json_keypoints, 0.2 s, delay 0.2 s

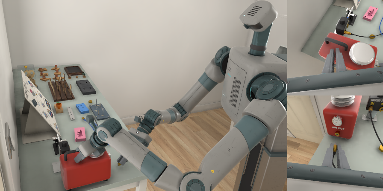R 609 46 40, 59 54 -60, 55 -81 -18, 12. L 783 155 142, 49 -40 -77, -63 -78 0, 6. Base. Camera 628 1069 847, -9 -91 -41, -100 8 6
{"right": {"points": [538.0, -18.1, 112.9, 599.6, 59.5, 43.3, 617.5, 33.2, 37.4]}, "left": {"points": [724.2, 203.5, 234.7, 774.6, 145.1, 141.9, 791.2, 165.4, 141.8]}, "base": [0.0, 0.0, 0.000]}

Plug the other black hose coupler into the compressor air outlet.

{"right": {"points": [545.3, -7.1, 133.2, 609.3, 63.7, 59.7, 616.7, 46.3, 52.2]}, "left": {"points": [726.0, 202.4, 222.4, 774.0, 144.2, 128.1, 791.8, 166.1, 127.8]}, "base": [0.2, 0.1, 0.000]}
